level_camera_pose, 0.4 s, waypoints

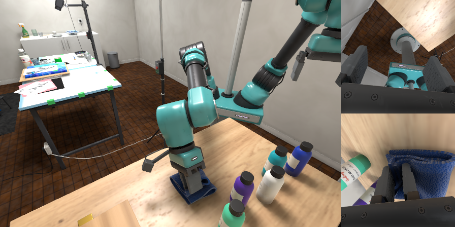R 59 414 274, 26 85 -45, -43 52 74, 17. L 397 171 433, 0 100 0, -92 0 40, 94. Camera 1396, 0 55 83, 100 0 0
R515603319526585455457552574017 L599543358500600500408500540094

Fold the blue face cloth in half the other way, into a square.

R515601319526585455457552574027
